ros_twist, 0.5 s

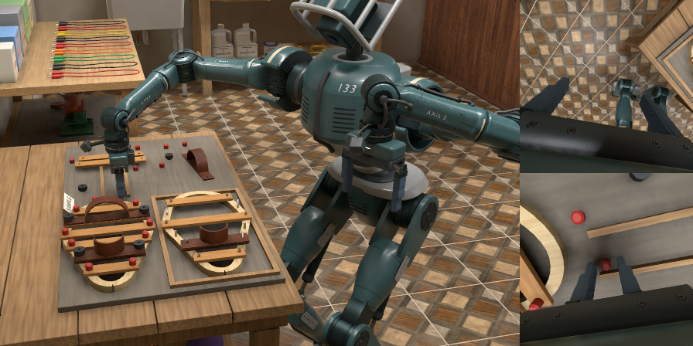R 462 -457 36, 1 0 -100, -49 -87 0, 32. L 380 342 274, 0 0 -100, 0 -100 0, 110. Base. Camera 1371 1055 855, -63 -66 -41, -72 69 0

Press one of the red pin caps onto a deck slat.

right_twist: {linear: {x: -0.001, y: 0.000, z: -0.010}, angular: {x: 0.00, y: 0.00, z: 0.00}}
right_gripper: {position: 0.000}
left_twist: {linear: {x: 0.000, y: 0.000, z: 0.000}, angular: {x: 0.00, y: 0.00, z: 0.00}}
left_gripper: {position: 0.110}
cmd_vel: {linear: {x: 0.000, y: 0.000}, angular: {z: 0.000}}
